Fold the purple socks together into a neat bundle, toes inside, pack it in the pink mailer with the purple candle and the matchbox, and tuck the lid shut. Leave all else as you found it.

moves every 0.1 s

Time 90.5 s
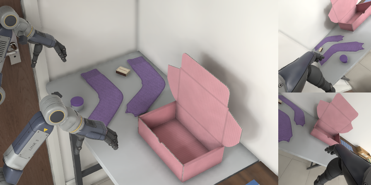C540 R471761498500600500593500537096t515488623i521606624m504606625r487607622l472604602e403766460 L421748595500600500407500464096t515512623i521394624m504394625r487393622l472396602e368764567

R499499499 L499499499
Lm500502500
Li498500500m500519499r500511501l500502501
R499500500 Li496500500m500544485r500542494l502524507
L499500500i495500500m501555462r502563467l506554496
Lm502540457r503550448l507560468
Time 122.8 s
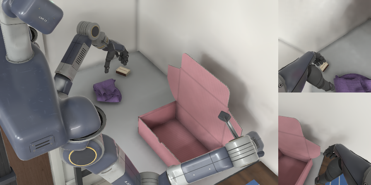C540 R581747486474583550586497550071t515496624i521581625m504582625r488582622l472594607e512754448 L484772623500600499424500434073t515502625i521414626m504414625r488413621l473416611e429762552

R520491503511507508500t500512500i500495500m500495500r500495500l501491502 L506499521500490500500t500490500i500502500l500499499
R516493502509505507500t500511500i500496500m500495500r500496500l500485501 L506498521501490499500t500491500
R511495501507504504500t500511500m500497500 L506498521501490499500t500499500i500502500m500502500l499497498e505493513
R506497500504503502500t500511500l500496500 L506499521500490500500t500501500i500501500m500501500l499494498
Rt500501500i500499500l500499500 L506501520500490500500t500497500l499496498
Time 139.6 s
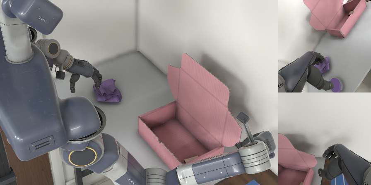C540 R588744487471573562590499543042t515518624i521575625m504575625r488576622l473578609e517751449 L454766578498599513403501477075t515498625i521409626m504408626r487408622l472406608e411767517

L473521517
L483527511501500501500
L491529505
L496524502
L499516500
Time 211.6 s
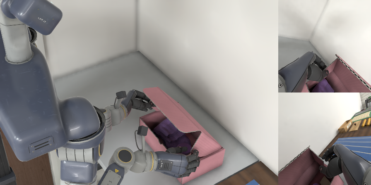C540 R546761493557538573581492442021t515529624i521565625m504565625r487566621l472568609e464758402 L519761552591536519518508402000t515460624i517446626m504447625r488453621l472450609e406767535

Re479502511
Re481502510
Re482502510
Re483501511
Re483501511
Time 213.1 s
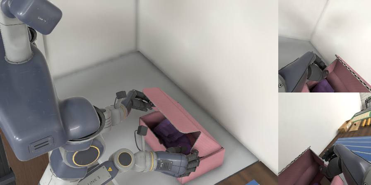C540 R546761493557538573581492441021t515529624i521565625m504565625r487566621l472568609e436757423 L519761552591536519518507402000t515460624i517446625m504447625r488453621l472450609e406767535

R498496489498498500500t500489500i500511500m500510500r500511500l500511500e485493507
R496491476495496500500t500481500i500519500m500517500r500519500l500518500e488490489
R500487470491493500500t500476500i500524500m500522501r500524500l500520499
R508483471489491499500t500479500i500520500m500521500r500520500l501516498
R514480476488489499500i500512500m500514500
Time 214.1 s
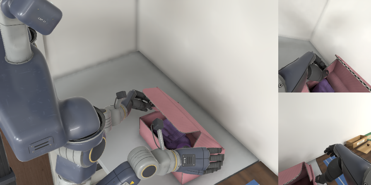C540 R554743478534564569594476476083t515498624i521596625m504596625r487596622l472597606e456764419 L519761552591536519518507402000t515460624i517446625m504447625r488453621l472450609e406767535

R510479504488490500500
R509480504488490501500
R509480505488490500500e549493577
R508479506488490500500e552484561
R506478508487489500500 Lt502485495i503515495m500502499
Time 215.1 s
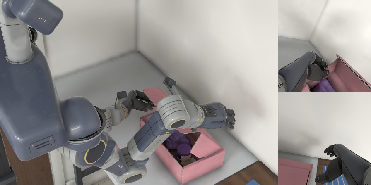C540 R557724490510592539593477529083t515498624i521596625m504596625r487596622l473597606e500753473 L520762552591537519518507402000t517461625i522446626m504448625r488454621l472450609e406767535

R490491521490491500500e508484518
R492491519491493499500e498482526 Lt498484494i498513495
R490493521491493500500e481474543
R483496529491491501500e475478538
R478498537490491500500e480490520
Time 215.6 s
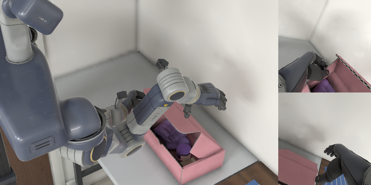C540 R551720502504597523587485547083t515498624i521596625m504596625r487596622l473597606e495742490 L519762552591537519518507402000t517461625i522446626m504448625r488454621l472450609e406767535

R476500542491493500500
R475503545493493500500
R473504546493493500500e488503501
R473504545494494500500e495503499
R477504540495495500500e497501500
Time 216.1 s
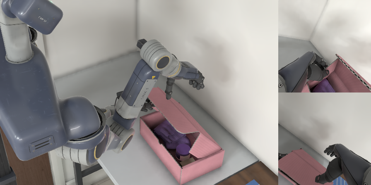C540 R538722526503600508580493560083t515498624i521596625m504596625r487596622l473597606e488742492 L519762552591537519518507402000t517461625i522446626m504448625r488454621l472450609e406767535

R481504531496496500500e499499501
R487502521497497500500e501498501
R492501513e503499500
R496500505500499500500
hold
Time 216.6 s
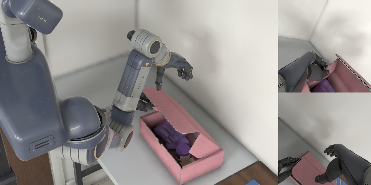C540 R532723537502600503577496564083t515498624i521596625m504596625r487596622l473597606e489741493 L519762552591537519518507402000t517461625i522446626m504448625r488454621l472450609e406767535

Lt497484494i498514495
hold
R500501499
R500503498500501500500
R499507497
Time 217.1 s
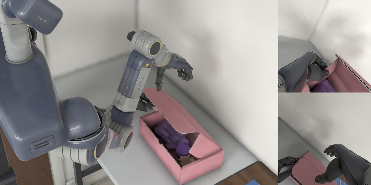C540 R532724536502600503577497563083t515498624i521596625m504596625r487596622l473597606e488742492 L519762552591537519518507402000t516461625i521446626m504448625r488454621l472450609e406767535

R498512497500501500500
R497517496500502500500
R497520495500503500500
R497523495
R496524495499502501500
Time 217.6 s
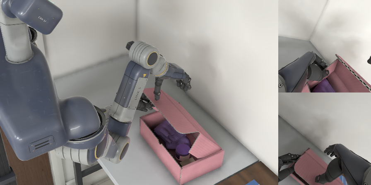C540 R531734535502600502579497561083t515498624i521596625m504596625r487596622l473597606e485749486 L519762552591537519518507402000t516461625i521446626m504448625r488454621l472450609e406767535

R496524496
R497525498499501502500
R499525499498500503500
R502525501497500503500
R505524502497500503500
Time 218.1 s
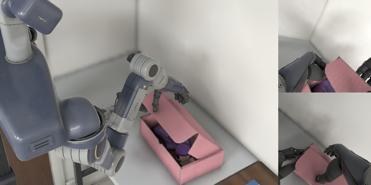C540 R530747534498600499580503560083t515498624i521596625m504596625r487596622l473597606e482754479 L519762552591537519518507402000t515461625i521447626m504448625r488454621l472450609e406767535

R506520502
R505516502499500501500 Li499514494m500501500
R504511502
R503507501500500500500
Rt501503501
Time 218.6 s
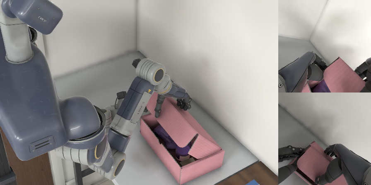C540 R533754535495600496580507560087t515494624i521596625m504596625r487596622l473597606e482755478 L519762552591537519518507402000t514461625i520447626m504448625r488454621l472450609e406767535

R501503499t501505501
hold
Rt500507501
Rt500508501
hold
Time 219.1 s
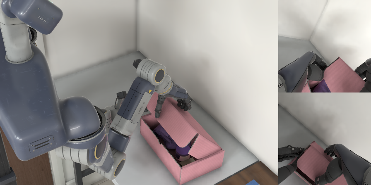C540 R533754535494600496580507560087t515494624i521596625m504596625r487596622l473597606e482755478 L519762552591537519518507402000t514461625i520447626m504448625r488454621l472450609e406767535

Rt500508502
Rt500509502
R500501499
R498500498t500509501
R497498498t500509501
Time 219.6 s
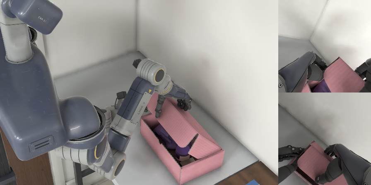C540 R533754535494600496580507559085t515497624i521597625m504596625r487596622l473597606e482755478 L519762552591537519518507402000t514461625i520447626m504448625r488454621l472450609e406767535

R495496497t500509501
R494494497i500497501 Lt500490497i500509497m500500499
R495494497m500499500 L499501499t500498500i500502500m500500499
R496495497t501504501 L498501498t500501500i500499500m500499500r500499500l500499500
R497498498i500495501 L496502498t499502500i500497500m500497501r500497500l500497500
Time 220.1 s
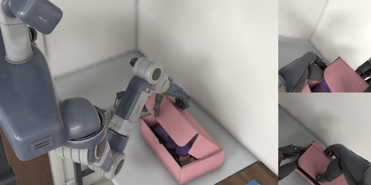C540 R530751534495600497580506560082t515500625i521598625m504597625r487596622l473597606e482755478 L519762552591537519518507402001t515462625i520445627m504447625r488454621l472450609e406767535

R498500499501501499500t500502500i500498500r500496500l500496502 L493502497t499503499i500494500m500496500r500495500l500496500
R498501498502501498500t500508500i500496501m500498500 L487502496t500505499i500492499m500493500r500492500l500492500
R497502498503500497500t501508500 L481502498t500508499i500490498m500493500r500489500l500490500
R496503497503500496500r500498500 L474501504i501493498r500491501
R495504497504500495500i500495500m500497500l500499500 L470500512i501497499r499492501l500493500
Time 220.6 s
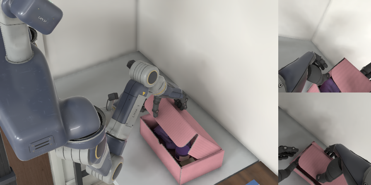C540 R530752533499600500581501559080t515502625i521598626m504596625r487592622l473593608e480758475 L511763552591537519517507402018t514471624i520437625m504438625r488441621l472439609e400764545

R495506497505500493500i500494500r500498500 L469499521t501499500i501500500e471484528
R496507497507500491500m500497500l500499500 L471499528t501498500e468481525
R496508496508500489500t501507500m500497500r500498500l500499501 L475498532t500497500r500499500e469478523
R496509496509500488500t501507500i500496500m500497500r500498500 L479497533e472478520
R497510497510500487500t501507500i500496500m500497500r500498500l500498501 L484498531e477481514
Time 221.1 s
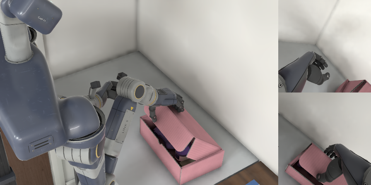C540 R528755532516598513579479558074t515505624i521594625m504593625r487589622l473591608e475764460 L496763567591537519517507402017t515469624i521437625m504438625r487437621l472435609e384753559

R498510497511500486500t501507500i500495500m500497500r500497500l500497501 L490499526e483486509
R498510496511500485500t501507500i500495500m500496500r500497500l500497501 L494498521e489490505
R498510496511500485500t500507500i500494500m500496500r500496500l500497500 L496499516e492493503
R497511496511500485500t500507500i500494501m500496500l500497500 L497499512e495495502
R497511496510500486500t500507500m500496500r500497500l500497500 L498499508e497497502
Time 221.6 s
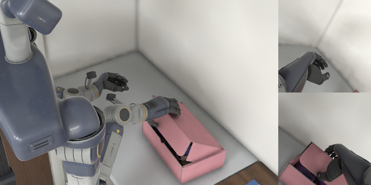C540 R528760532541586531569449551064t515509624i521589625m504588625r487585622l473586609e469768436 L493762579591537519517507402016t515469624i521437625m504438625r487437621l472435609e377748562

R498510497509500488500i500495500r500497500 L499500504
R498508497508500490500l500498500 L499500502
R499506498506500493500
R499504499504500496500t500505500r500499500 L500499500
Rt500507500i500496500m500497500l500499500
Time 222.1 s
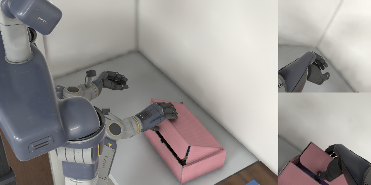C540 R527763531554574540560433543060t515512624i521586625m504586625r487583622l473583609e468767425 L493762580591537519518507402016t515469624i521437625m504438625r487437621l472435609e377747562

R500501499500500499500
Ri500495500m500497500l500499500
hold
R501501499
R501502500500500500500
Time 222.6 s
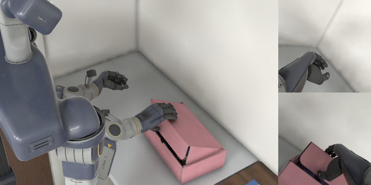C540 R527763531554574540559432544058t515512625i521586625m504585625r487583622l473582610e468767425 L493762580591537519518507402016t515469624i521437625m504438625r487437621l472435609e377747562

R502504500499501502500
R502505499497501505500
R500507498495501507500t500503500i500498500m500499500
R498507497492501510500t500501500i500499500m500499500
R497508496491501512500t500498500i500502500m500501500r500502500l500501500
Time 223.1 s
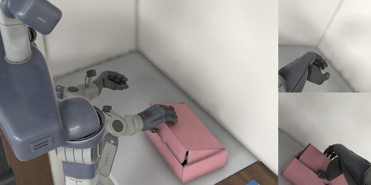C540 R526766531545583532568444548056t515514625i521586625m504585625r487582622l473582610e468767429 L493762580591537519518507402016t515469624i521437625m504438625r487437621l472435609e377747562

R495508496490500514500t500496500m500502500l500502500
R495509495490500514500t500498500i499500500m500501500r500501500l500501500
R495510496490500514500t500498500i500501500m500501500r500501500l500501500
R495512496491500513500t500496500i500503500m500502500r500503500l501501500
R495512497493500510500
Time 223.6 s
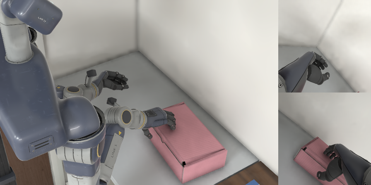C540 R523772529523596517578471555067t515509625i521590625m504591625r487586622l473584609e470768438 L493762581591537519518507402016t515469624i521437625m504438625r487437621l472435609e377747562

R496511497495500507500l500501500
R498509498497500504500i500499500r500501500l500502500
R499506498i500498500m500497500
R499504499m500496501l500501500
R499505499m500495501
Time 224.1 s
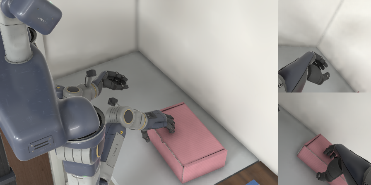C540 R522775528519597514579476556069t515507625i521589625m504593625r487587622l473587609e470768440 L493762580591537519518507402016t515469624i521437625m504438625r487437621l472435609e377747562

Rm500494501
hold
Rm500493501
Rm500492501
R500502498
R500497498m500491501
R500489495
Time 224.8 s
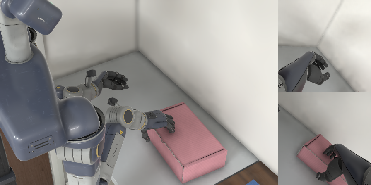C540 R522774528519597514579476556067t515507625i521589625m504590626r487587622l473587609e470768440 L493762581591537519518507402016t515469624i521437625m504438625r487437621l472435609e377747562

R501480489501499500500m500493500
R503473481503498497500t500498500m500500499r500502500l500501500
R504473470504497495500m500503499 L499499498
R506475461505497494500m500504500r500501500l500501500
R507479454506496493500i500499500m500503500l500502500
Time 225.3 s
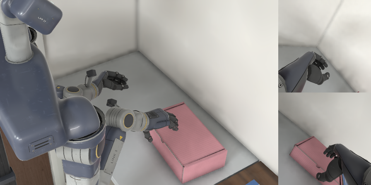C540 R524762516524595519575469558067t515506625i521589625m504587625r487589622l473588609e468768432 L493762580591537519517507402016t515469624i521437625m504438625r487437621l472435609e377747562

R508482452506495493500l500503499
R506485456505496494500e480484450
R505487465505497495500e482483458
R503491477503497496500
R502495486502499497500
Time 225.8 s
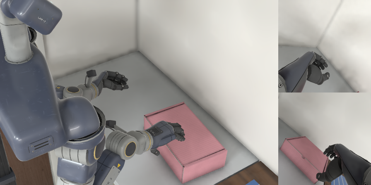C540 R528754496532590530567456560068t515506625i521588625m504588625r487589622l473588610e458760408 L493762580591537519517507402016t515469624i521437625m504438625r487437621l472435609e377747562

R501498493
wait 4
R499500500
hold
R499500500
R499500500
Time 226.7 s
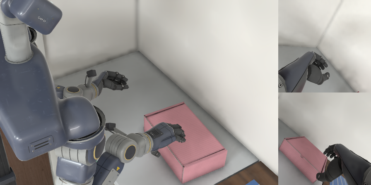C540 R528754494533589531566455559068t515506625i521588625m504588625r487589622l473588610e456759406 L493762580591537519518507402016t515469624i521437625m504438625r487437621l472435609e377747562

hold
hold
R501499496 L498499498t500508500i500493500m500492500r500493500l501493500
R503499492 L496498497t500516500i500485500m500485500r500485500l501487500
R506498487 L493496496t500523500i500478500m500479500r500479500l500478500
R508498482 L491496495m500483500r500484500
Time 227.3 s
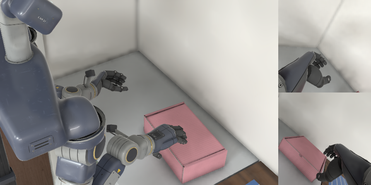C540 R529753492533589531566455560068t515506625i521588625m504588625r487589622l473588610e455758405 L491762579591537519518507402046t515484624i521423625m504423626r487422622l473421610e376746562

R510497478 L489495494i500491500r500491500
R512497475 L488494493e489494496
R513497474 L487494493e487495490
R513497474 L487494493r500499500
R511497477 L489494493
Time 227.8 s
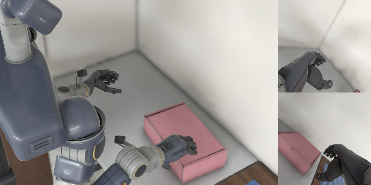C540 R536752479533589531566455559068t515506625i521588625m504588625r487589622l473588610e452755400 L485759576591537519518507402065t515493624i521414625m504413625r487413622l472411609e370743560

R509497481 L490495495
R507498487 L493497497
R504499492 L495498498e495499494
R501500496 Le496501493
R500500498
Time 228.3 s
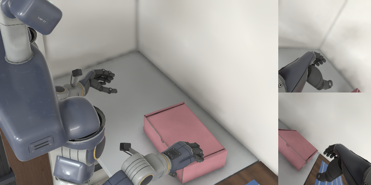C540 R539751472533589531566455560068t515506625i521588625m504588625r487589622l473588610e451753398 L482757575591537519518507402065t515494624i521414625m504413625r487413622l472411609e366741559

hold
hold
hold
hold
hold
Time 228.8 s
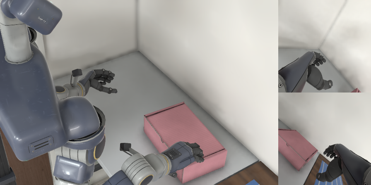C540 R539751472533589531566455559068t515506625i521588625m504588625r487589622l473588610e451753398 L482757575591537519518507402065t515494624i521414625m504413625r487413622l472411609e366741558

hold
hold
hold
hold
hold
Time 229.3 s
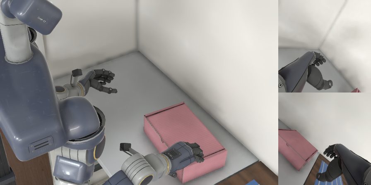C540 R539751472533589531566455559068t515506625i521588625m504588625r487589622l473588610e451753398 L482757575591537519518507402065t515494624i521414625m504413625r487413622l472411609e366741559

done
